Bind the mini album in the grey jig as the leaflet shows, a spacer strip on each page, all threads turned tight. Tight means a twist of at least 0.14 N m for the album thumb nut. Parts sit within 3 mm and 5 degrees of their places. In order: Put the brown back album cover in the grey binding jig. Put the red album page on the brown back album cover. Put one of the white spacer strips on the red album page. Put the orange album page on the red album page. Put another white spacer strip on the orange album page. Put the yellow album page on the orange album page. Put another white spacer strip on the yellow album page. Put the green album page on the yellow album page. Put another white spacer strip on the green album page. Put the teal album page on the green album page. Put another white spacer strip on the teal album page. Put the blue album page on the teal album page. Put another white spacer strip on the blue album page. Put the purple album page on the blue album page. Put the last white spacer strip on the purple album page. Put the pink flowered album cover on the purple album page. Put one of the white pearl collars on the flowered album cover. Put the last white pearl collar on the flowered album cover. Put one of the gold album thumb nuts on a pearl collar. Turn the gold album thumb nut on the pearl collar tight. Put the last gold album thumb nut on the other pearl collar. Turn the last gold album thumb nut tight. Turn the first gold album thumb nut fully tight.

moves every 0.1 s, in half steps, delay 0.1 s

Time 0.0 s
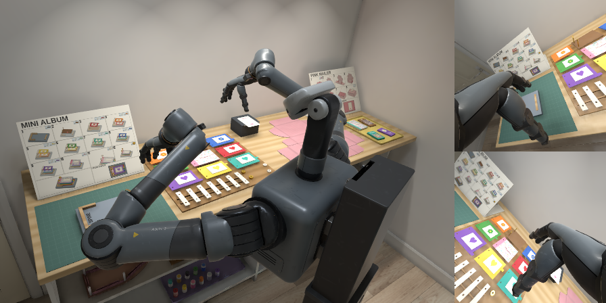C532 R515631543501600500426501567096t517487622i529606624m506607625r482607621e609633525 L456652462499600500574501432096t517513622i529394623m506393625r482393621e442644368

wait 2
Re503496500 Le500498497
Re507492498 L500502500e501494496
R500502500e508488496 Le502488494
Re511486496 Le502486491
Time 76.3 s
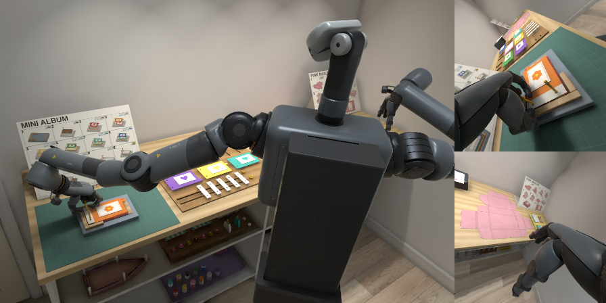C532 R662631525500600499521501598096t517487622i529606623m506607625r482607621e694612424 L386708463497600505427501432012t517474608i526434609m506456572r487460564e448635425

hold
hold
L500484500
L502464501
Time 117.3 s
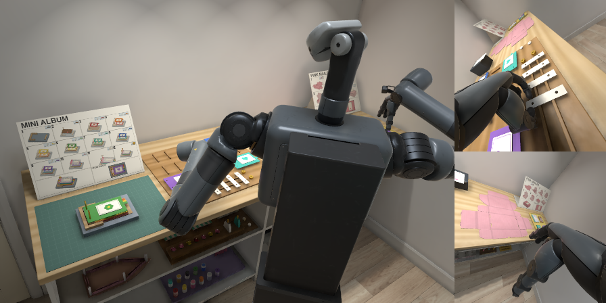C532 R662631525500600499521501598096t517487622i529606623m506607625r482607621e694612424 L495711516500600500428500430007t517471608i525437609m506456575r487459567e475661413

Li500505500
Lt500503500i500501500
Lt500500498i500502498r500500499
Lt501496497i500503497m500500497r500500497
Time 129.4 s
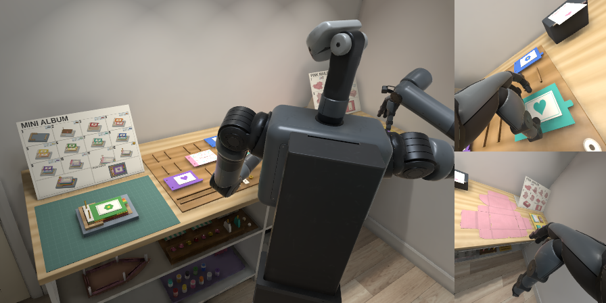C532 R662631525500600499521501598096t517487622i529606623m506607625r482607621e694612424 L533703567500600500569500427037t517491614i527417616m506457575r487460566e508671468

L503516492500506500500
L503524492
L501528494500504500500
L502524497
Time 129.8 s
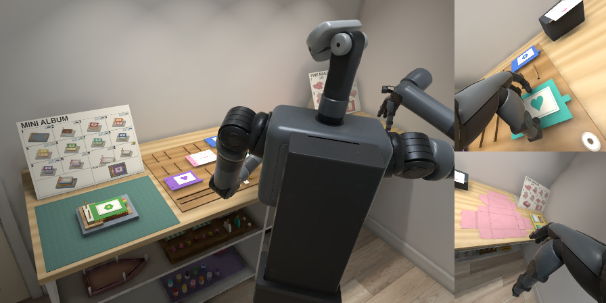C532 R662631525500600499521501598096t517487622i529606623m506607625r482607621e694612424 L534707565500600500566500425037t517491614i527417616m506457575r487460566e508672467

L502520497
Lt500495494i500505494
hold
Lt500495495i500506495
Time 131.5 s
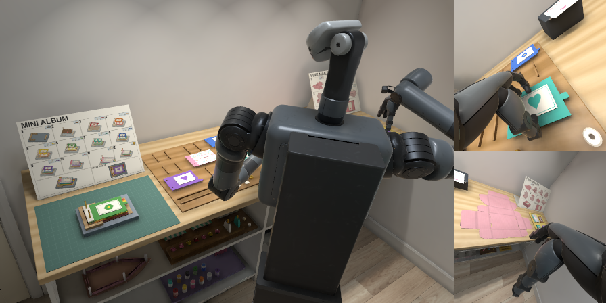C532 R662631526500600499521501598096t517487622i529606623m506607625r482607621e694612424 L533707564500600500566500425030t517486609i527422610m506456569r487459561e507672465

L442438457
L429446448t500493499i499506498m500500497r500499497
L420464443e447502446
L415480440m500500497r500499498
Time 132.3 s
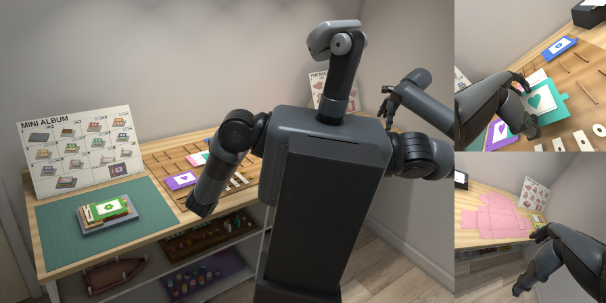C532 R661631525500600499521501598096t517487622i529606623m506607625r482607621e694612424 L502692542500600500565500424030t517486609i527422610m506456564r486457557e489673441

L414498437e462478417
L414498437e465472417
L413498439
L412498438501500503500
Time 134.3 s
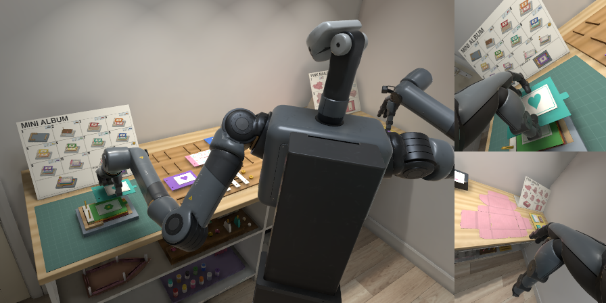C532 R661631525500600499521501598096t517487622i529606623m506607625r482607621e694612424 L405692472501600500565500424031t517486609i527422610m506455563r486457556e481648388

L464498475501500503500
L479498485
L493500493
hold
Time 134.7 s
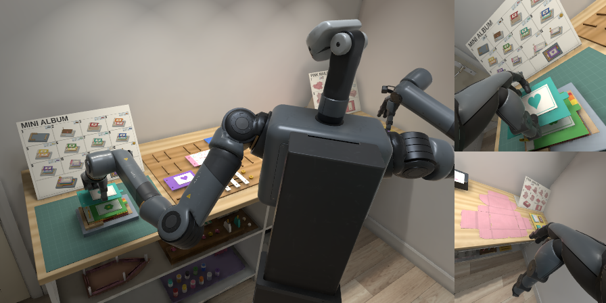C532 R661631525500600499521501598096t517487622i529606623m506607625r482607621e694612424 L398692467500600500565500424031t517486609i527422610m506455563r486457556e480647387

hold
hold
L507502497499500497500
L514506492501502494500
L520510487e524514496
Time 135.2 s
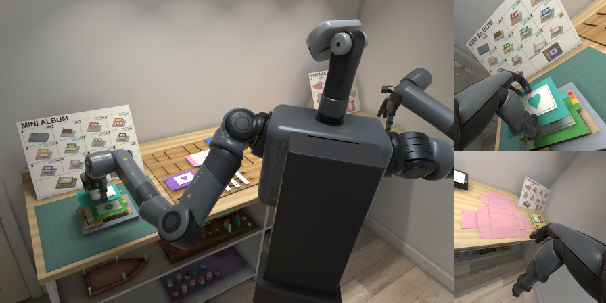C532 R661631525500600499521501598096t517487622i529606623m506607625r482607621e694612424 L399693466500600500565500424031t517486609i527422610m506455563r486457556e480647387

L525510483502500497500e534528502
L519510488e527520503
L508508495e511506502
L498506499e501502503
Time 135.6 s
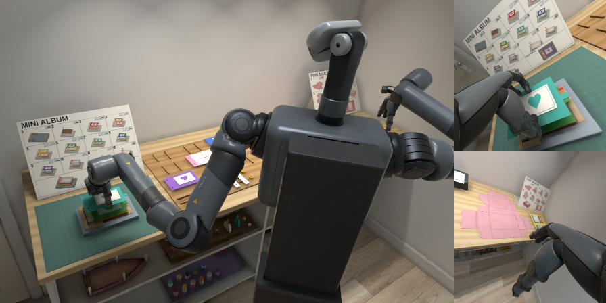C532 R662631525500600499521501598096t517487622i529606623m506607625r482607621e694612424 L403695464503600502565499424031t517486609i527422610m506455563r486457556e486650387

L497506498
hold
hold
L503502499
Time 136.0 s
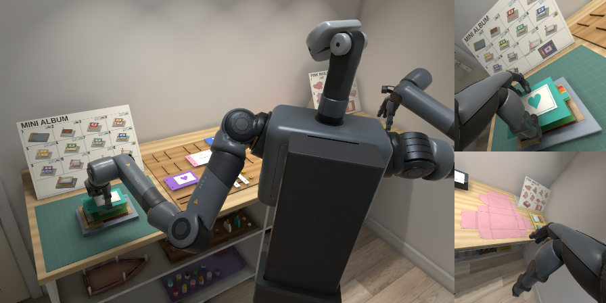C532 R661631525500600499521501598096t517487622i529606623m506607625r482607621e694612424 L403696463503600502565499424031t517486609i527422610m506455563r486457556e486651387

L502502501
hold
L499502502
L500506500
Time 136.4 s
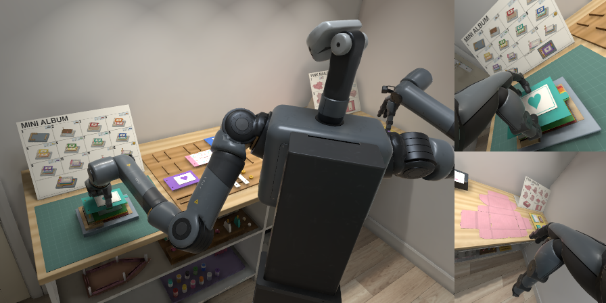C532 R662631525500600499521501598096t517487622i529606623m506607625r482607621e694612424 L403696464503600502565499424031t517486609i527422610m506455563r486457556e486651387

L500506500
L498504499
hold
L500500500
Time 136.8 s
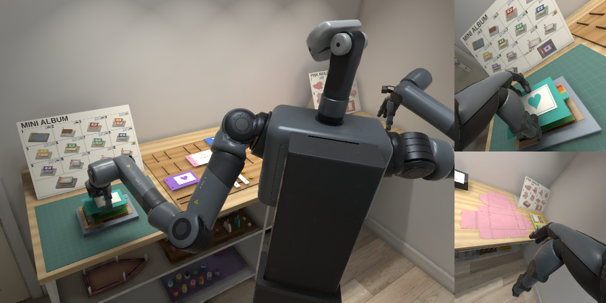C532 R662631525500600499521501598096t517487622i529606623m506607625r482607621e694612424 L403697464503600501565499424031t517486609i527422610m506455563r486457556e486651388

hold
L501502498
L501510498
L500518500
L500526500
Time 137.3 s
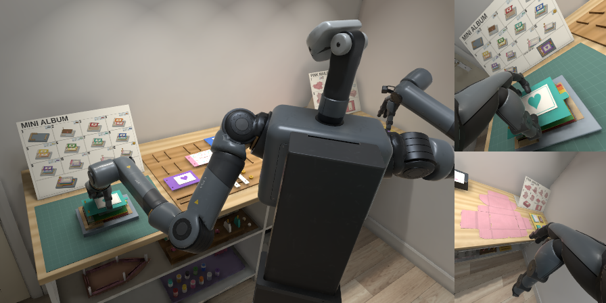C532 R662631525500600499521501598096t517487622i529606623m506607625r482607621e694612424 L403699464503600501565499424031t517486609i527422610m506455563r486457556e486651388

L498528499
L498522499
L500514500t501495499i500505499
Lt500498500i500502500
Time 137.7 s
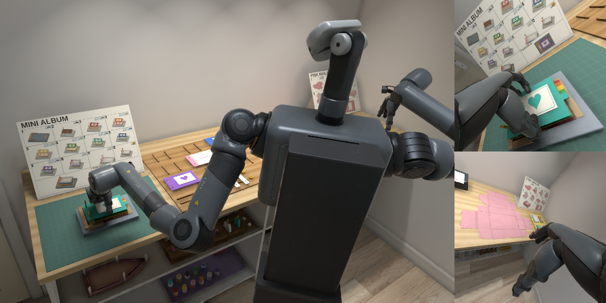C532 R661631525500600499521501598096t517487622i529606623m506607625r482607621e694612424 L403704463503600501565499424031t517486609i527422610m506455563r486457556e487653389

Lt500501501i500499501
L500500500t500502502i500498502
Lt500502502i500498503
Lt500502502
hold
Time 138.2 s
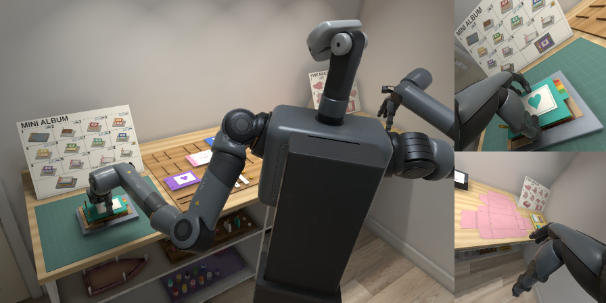C532 R662631525500600499521501598096t517487622i529606623m506607625r482607621e694612424 L403704464503600502565499424033t517487611i527421612m506455563r486457556e487653389

Lt500501502
Li500499501
hold
hold
L507492504i500499500
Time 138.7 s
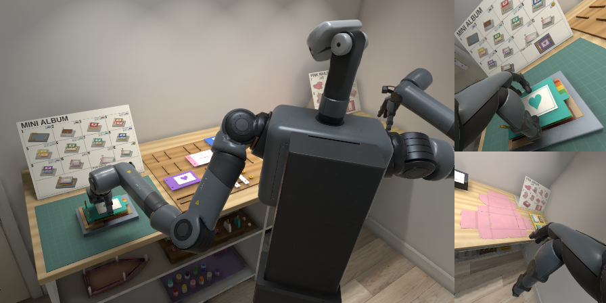C532 R662631525500600499521501598096t517487622i529606623m506607625r482607621e694612424 L403704464503600502565499424034t517487613i527420613m506455563r486457556e487653389

L518478509500502500500t500499497i500501497m500502512r500503511
L538472522500512500500t500493495i500507496
L559478534500524500500t500489495i499511496
L577490546500532500500t500490497i499510498r500500502
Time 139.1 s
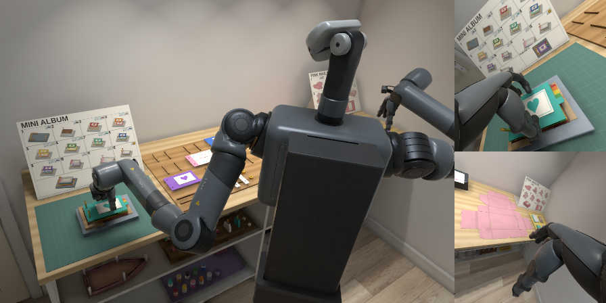C532 R661631525500600499521501598096t517487622i529606623m506607625r482607621e694612424 L408700466503600501562499421029t517485610i527422611m506457573r487460564e488652388

L589502553500536500500t500496499m500499500
L594508554500536500500i500504500
L594508554500536500500
L594508554498536499500t500499500i500502500
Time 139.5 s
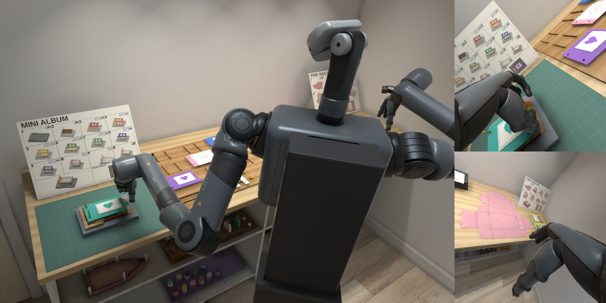C532 R662631525500600499521501598096t517487622i529606623m506607625r482607621e694612424 L426699477503600501540500408017t517477608i526432609m506456575r487460567e491652386

L594508554498536499500t500497500
L593510555500536500500t500499499i500502499
L591510554500536500500t500497499i500504499m500500498r500500498
L591508554500536500500t499500500i500501500m500501500r500500501
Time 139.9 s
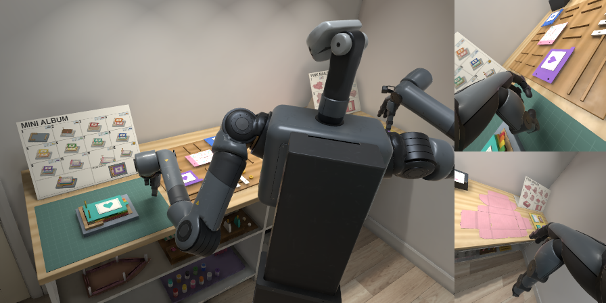C532 R662631525500600499521501598096t517487622i529606623m506607625r482607621e694612424 L447701489502600499513499401014t517475608i526434609m506456575r487460567e490653387

L593508555501536498500t500498500i500501500m500500499r500500499
L594508554501536498500i500497501m500500501r500500501e487520532
L592508553500534500500t500499500
L593508555500534500500
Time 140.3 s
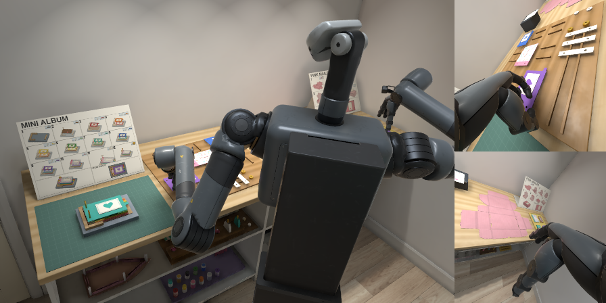C532 R662631525500600499521501598096t517487622i529606623m506607625r482607621e694612424 L470703503501600499483499402011t517473607i526435609m506456574r487460566e486657395

L593508555500536500500
L594508554501536498500
L592506553501536498500
L581506548503536499500
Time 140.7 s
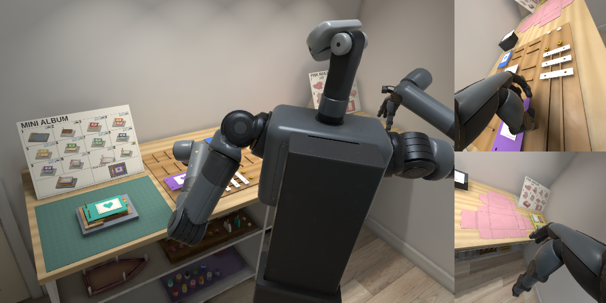C532 R662631525500600499521501598096t517487622i529606623m506607625r482607621e694612424 L487704513501600499460499408012t517473607i526434609m506456575r487460567e481661404

L567504540502536501500
L550502529500536500500e481510554
L534502521501532498500
L517500511501520498500
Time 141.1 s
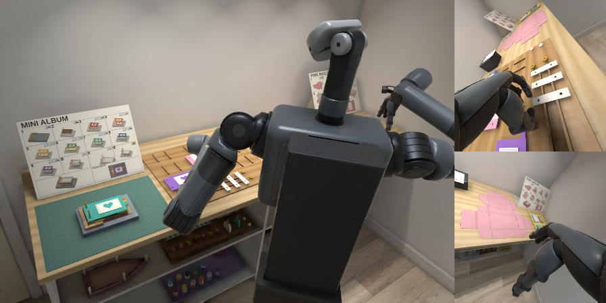C532 R662631525500600499521501598096t517487622i529606623m506607625r482607621e694612424 L503705523499600500434499425012t517473607i526434609m506456575r487460567e476664419

hold
hold
L500500500
hold
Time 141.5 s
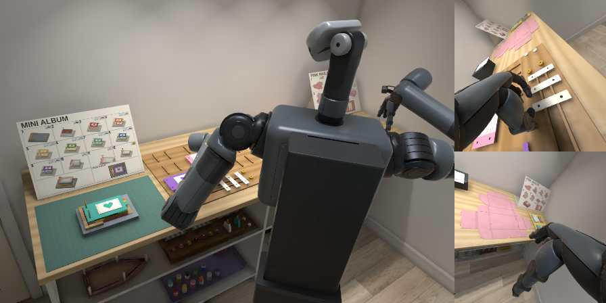C532 R662631525500600499521501598096t517487622i529606623m506607625r482607621e694612424 L505705523500600500430500429012t517473607i526434609m506456575r487460567e475664420

L502508501500502500500
L503514499
L502522497500502500500
L502526497500502500500
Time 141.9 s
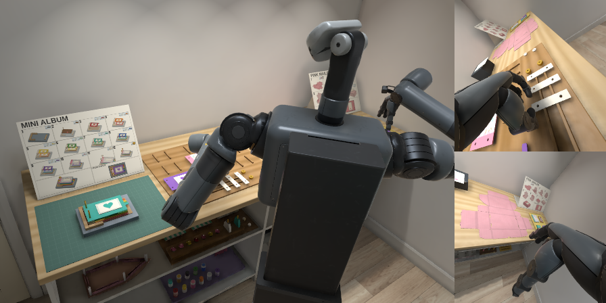C532 R662631526500600499521501598096t517487622i529606623m506607625r482607621e694612424 L505707524500600500429500429012t517473607i526434609m506456575r487460567e475664420

L501520498
L500512500
hold
L500502500
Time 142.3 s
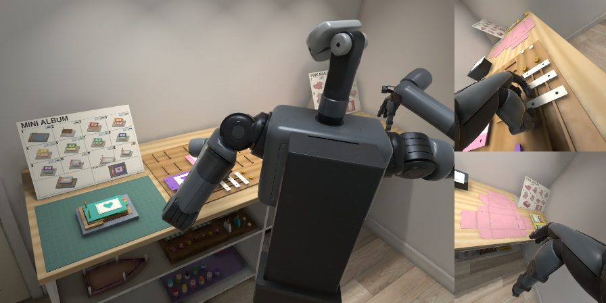C532 R662631525500600499521501598096t517487622i529606623m506607625r482607621e694612424 L505711523500600500428500430012t517473607i526434609m506456575r487460567e476664420

Lt500498500i500503500
Lt500495500i499505500
Li499505500
Li499505500
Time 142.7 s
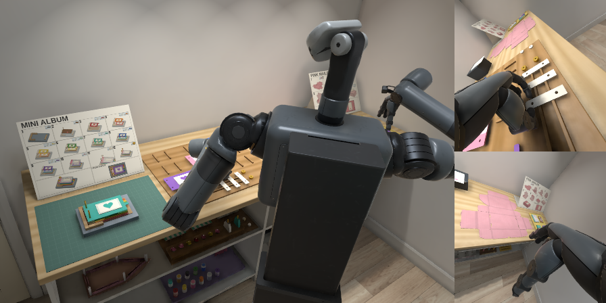C532 R662631525500600499521501598096t517487622i529606623m506607625r482607621e694612424 L505711523500600500428500430009t517471607i525436609m506456575r487460567e476664420

Li499505500
Lt500502500i500502499
Lt501499498i500503497m500500498r500500498
Lt501496497i500504496m500500497r500500497
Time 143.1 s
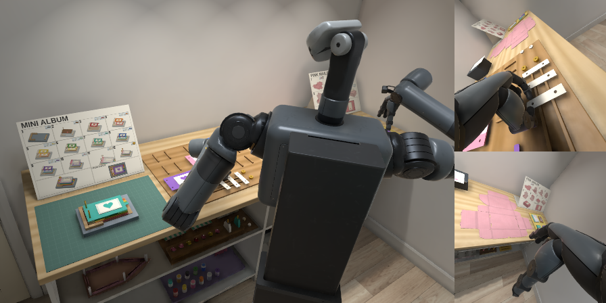C532 R662631525500600499521501598096t517487622i529606623m506607625r482607621e694612424 L505711523500600500428500430006t517470608i525440610m506456575r487460567e476664420

Lt501495498i500504498m500500497
Lt501493498i500506498m500500497r500500497
Lm500500497r500500497
Lm500500497r500500497
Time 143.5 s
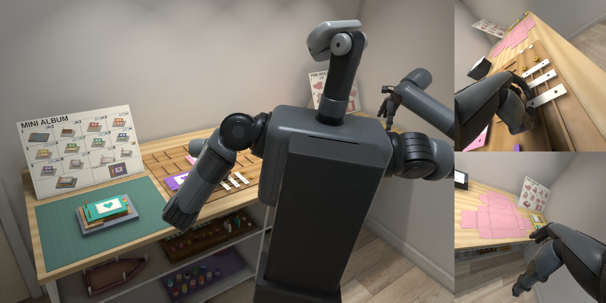C532 R662631525500600499521501598096t517487622i529606623m506607625r482607621e694612424 L505711523500600500428500430006t517470607i525440609m506456571r487460563e476664420

Lm500500497r500500497
L500498500
L497488498m500500497r500499497
L492476495
